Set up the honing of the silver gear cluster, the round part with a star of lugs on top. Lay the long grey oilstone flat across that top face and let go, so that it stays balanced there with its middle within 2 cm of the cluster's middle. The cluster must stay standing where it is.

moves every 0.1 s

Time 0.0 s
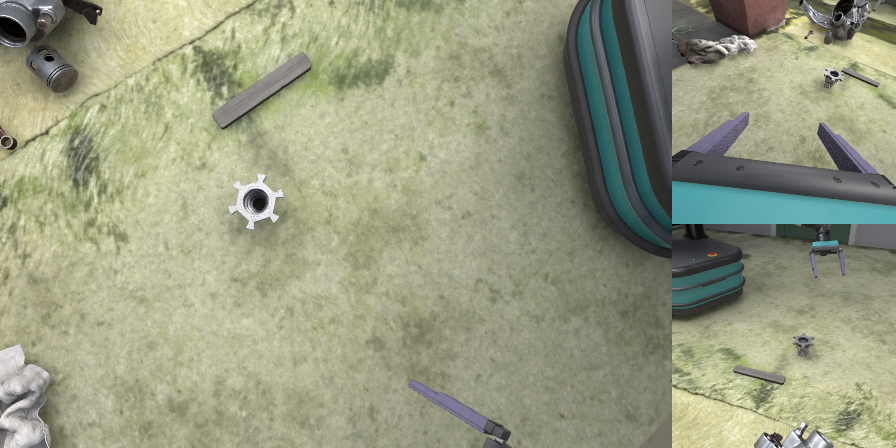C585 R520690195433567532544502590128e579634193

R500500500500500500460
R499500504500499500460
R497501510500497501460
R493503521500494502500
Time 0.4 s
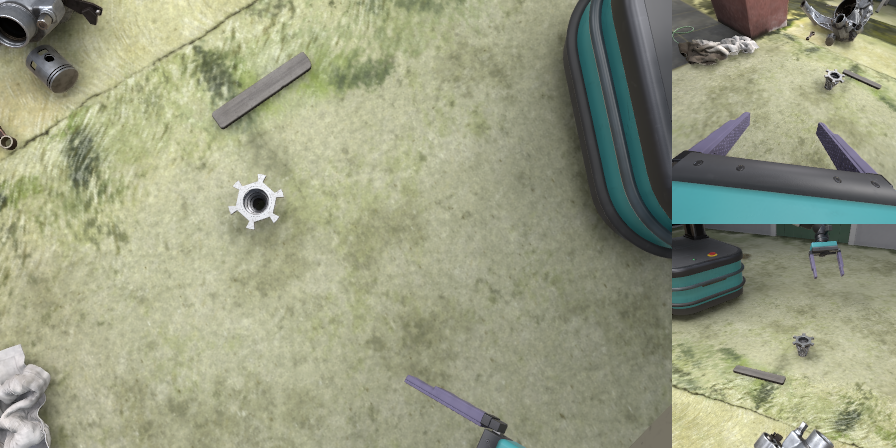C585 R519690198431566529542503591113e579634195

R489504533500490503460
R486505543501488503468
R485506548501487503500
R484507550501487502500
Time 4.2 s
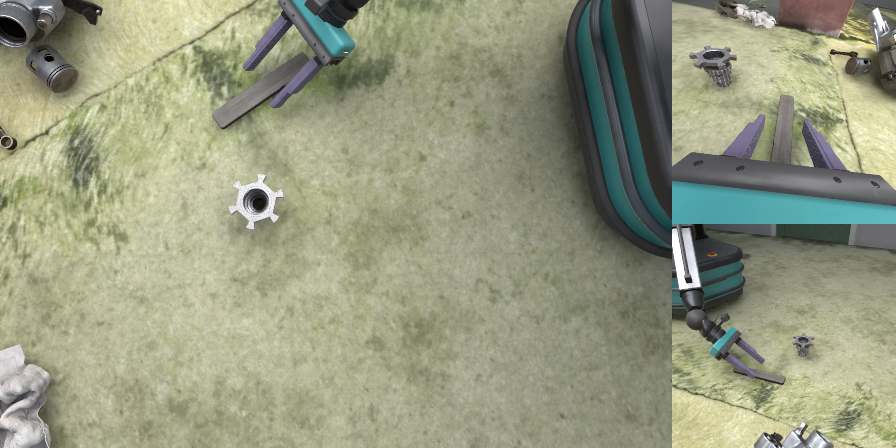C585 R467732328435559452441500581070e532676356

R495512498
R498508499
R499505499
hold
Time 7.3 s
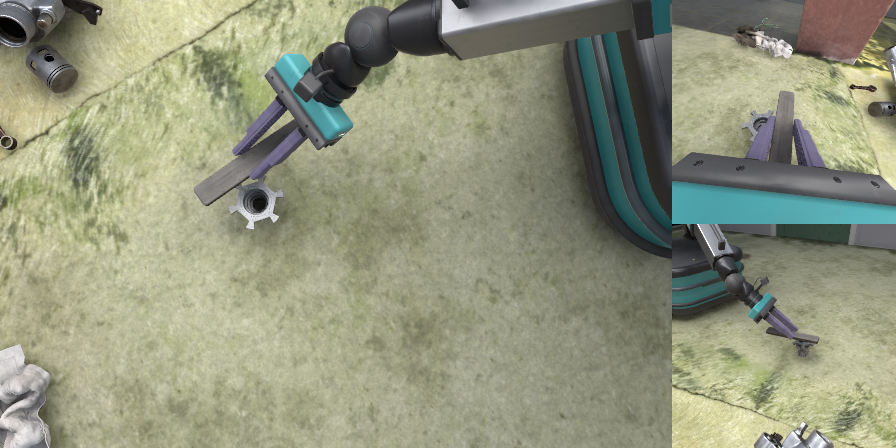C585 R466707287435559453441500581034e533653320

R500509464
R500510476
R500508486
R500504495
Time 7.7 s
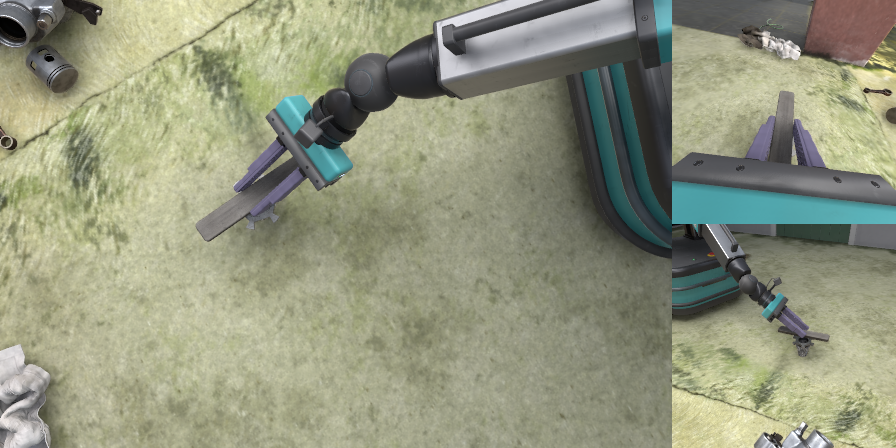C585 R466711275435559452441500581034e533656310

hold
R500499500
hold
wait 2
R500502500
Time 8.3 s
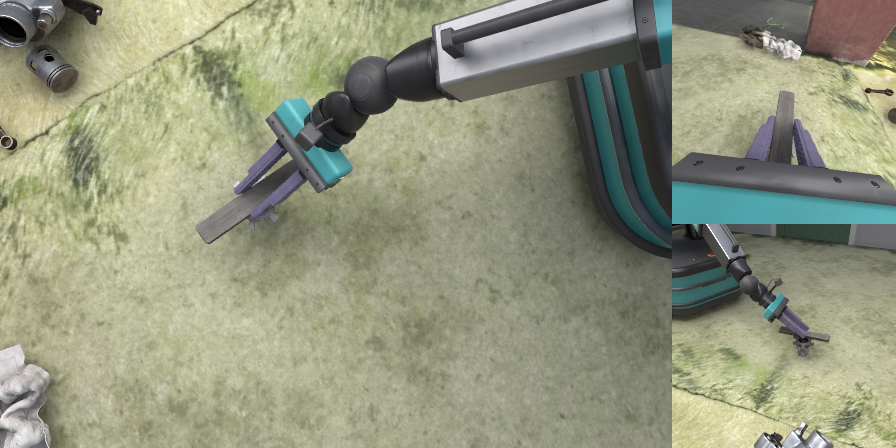C585 R466712275435559452441500581034e533657310

R500504500
R500506500
R500508500
R500508500
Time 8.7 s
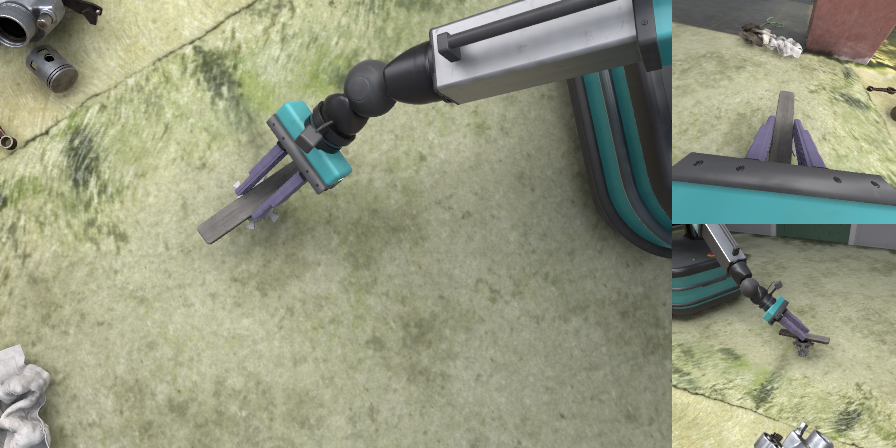C585 R466715275435559452441500581034e533659310

R501507500
R501505500
R500504500
hold
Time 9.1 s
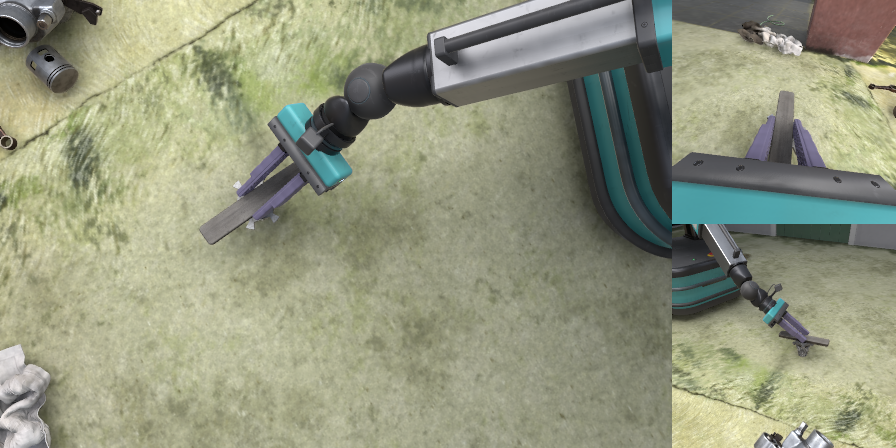C585 R466717275435559452441500581034e533662310

R500501500
hold
hold
R500501500500500500536
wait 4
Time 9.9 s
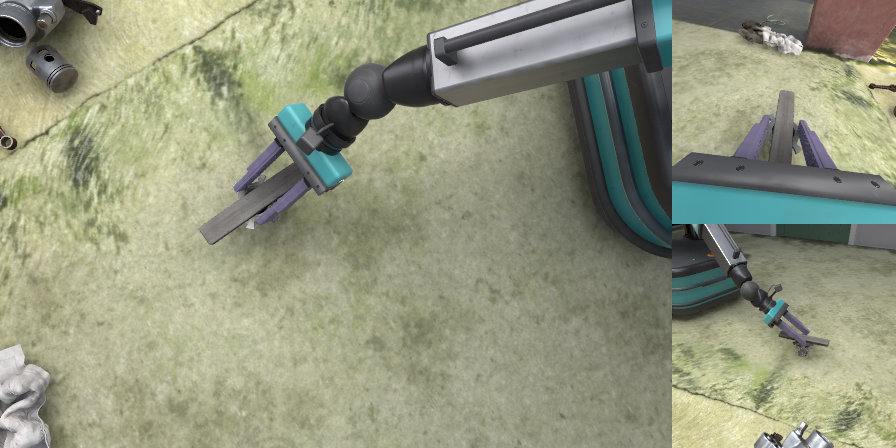C585 R466718275435559452441500581064e532662310

hold
R500497500
R500492500
R503483502
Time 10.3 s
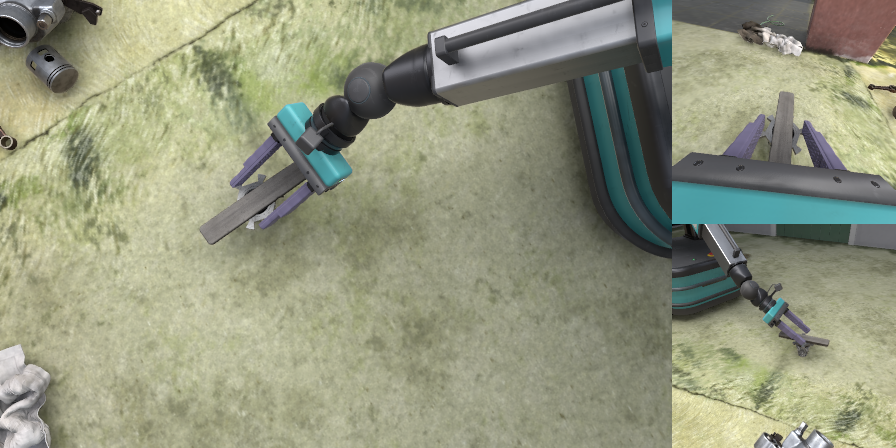C585 R466716275435559452441500581070e533661310

R508474506
R516466511
R523462516
R524467517
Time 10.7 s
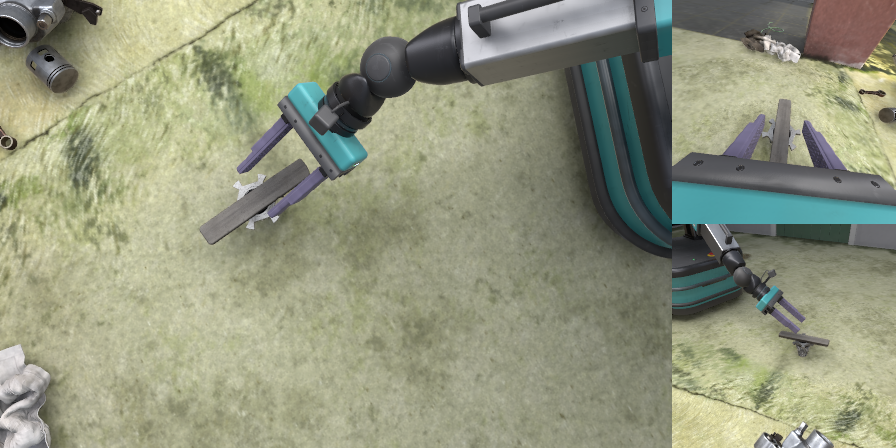C585 R473703279435559452441500581070e540648314

R518478513
R510488507
hold
hold
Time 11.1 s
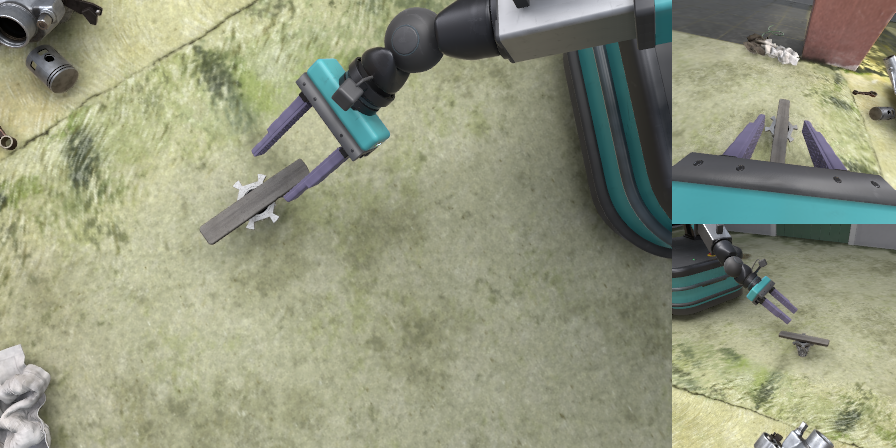C585 R478696283435559452441500581070e545642317

hold
hold
hold
hold
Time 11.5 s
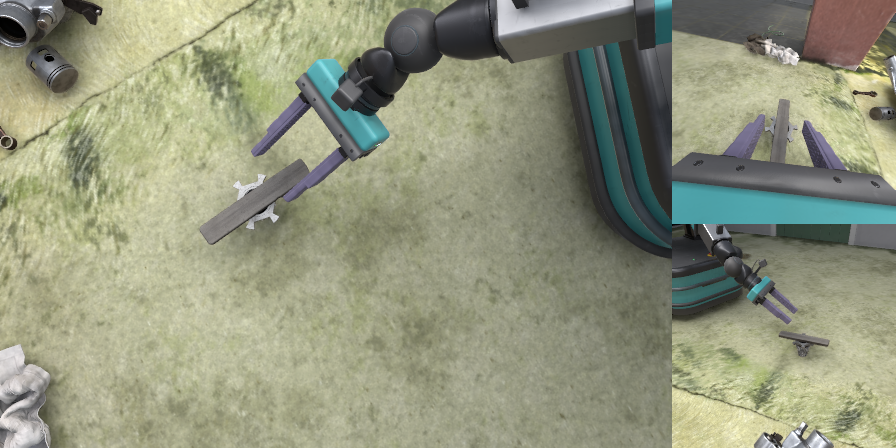C585 R478696283435559452441500581070e545642317

hold
hold
hold
hold
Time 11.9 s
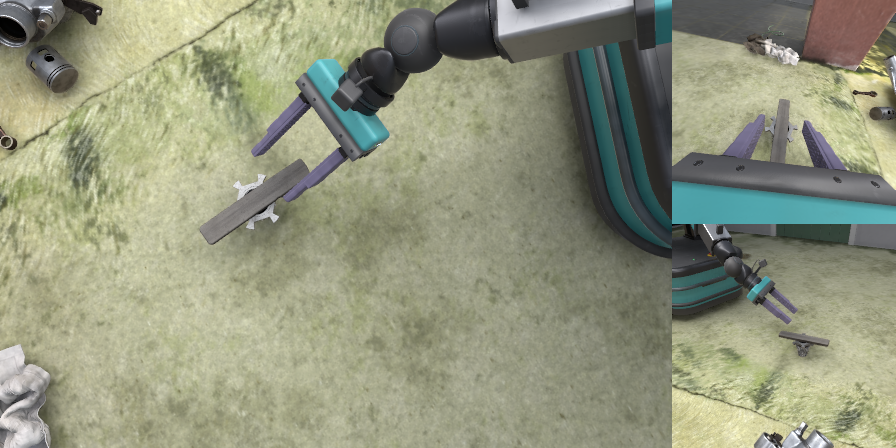C585 R478696283435559452441500581070e545642317

done
